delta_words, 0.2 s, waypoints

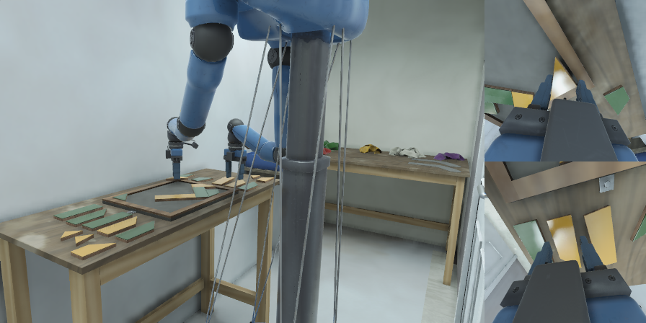R -27 352 1542, -1 100 -1, -83 0 56, 56. L -289 349 1527, 0 100 -1, -25 1 97, 48. Base. Camera 388, 0 18 98, 100 -2 0

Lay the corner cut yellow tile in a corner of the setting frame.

R right 7 down 4 away 6 ccw 3 L right 6 down 3 away 7 tipaway 0 close 9
